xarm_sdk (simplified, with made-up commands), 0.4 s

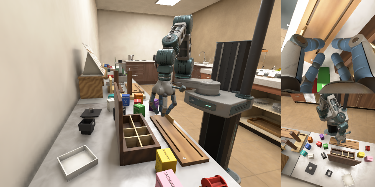R 457 30 102, 0 0 -100, 87 -50 0, 28, tips 0 -23 157, 24 0 157, 0 23 157, -23 0 157. Camera 870 507 376, -49 -82 -28, -86 51 2
arm.set_servo_cartesian([456.5, 30.4, 102.4, 179.9, -0.3, 60.1])
arm.set_gripper_position(147)
arm.move_thumb(0.0, -23.4, 157.3)
arm.move_index(23.5, 0.0, 157.3)
arm.move_middle(0.0, 23.2, 157.4)
arm.move_ring(-23.1, 0.0, 157.2)

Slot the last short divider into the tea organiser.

arm.set_servo_cartesian([410.2, 23.9, 99.4, 180.1, 0.1, 42.1])
arm.set_gripper_position(145)
arm.move_thumb(0.0, -23.1, 157.4)
arm.move_index(23.3, 0.0, 157.6)
arm.move_middle(0.0, 23.3, 157.6)
arm.move_ring(-23.0, 0.0, 157.4)
